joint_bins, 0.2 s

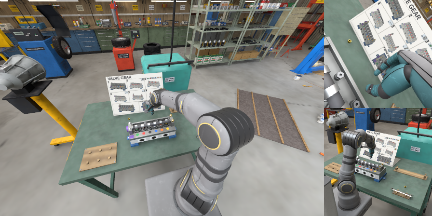R joints 50 9 62 113 -5 28 -6, 496 93 156, -1 -1 -100, 95 32 -2, 13, tips 13 21 104, 13 58 105, 5 36 62. Torso joints 537. Base. Camera 19 139 653, 70 -18 -70, -24 -97 0

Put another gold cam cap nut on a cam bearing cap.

111 164 129 106 107 137 109 43 128 128 128 128 128 128 128 128 128 128 128 128 128
